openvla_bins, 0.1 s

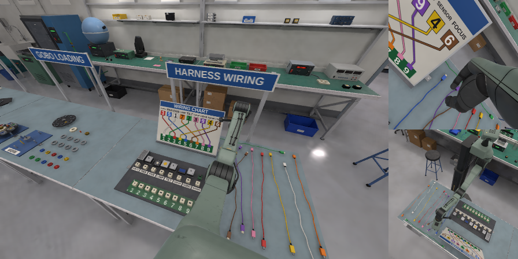R 241 63 870, 6 92 39, 13 -40 91, 11, tips 20 35 148, 20 78 150, 8 52 90, -13 48 80. Base. Head -68 42. Camera 1579, 0 -74 -67

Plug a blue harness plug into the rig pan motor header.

128 128 131 138 111 109 24 128 128 128 128 128 128 128 128 128 128 128 128 128 128 128 128 128
